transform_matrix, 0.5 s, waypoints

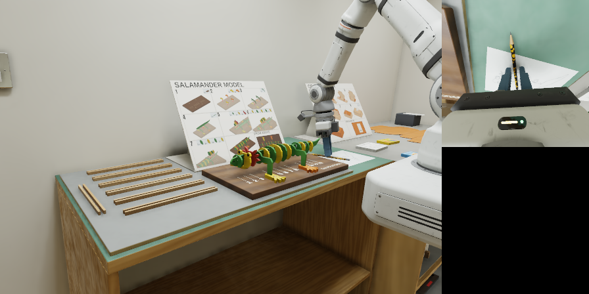R 483 -198 20, -19 -8 -98, 36 -93 0, 17. Base. Camera -96 776 293, 76 -60 -24, -62 -79 2
matrix: 0.914 0.358 -0.193 0.483 0.349 -0.934 -0.076 -0.198 -0.207 0.002 -0.978 0.020; gripper: 0.017
base: 0.000 0.000 0.000

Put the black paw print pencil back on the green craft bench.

matrix: 0.928 0.357 -0.105 0.433 0.355 -0.934 -0.044 -0.173 -0.114 0.004 -0.993 0.088; gripper: 0.039
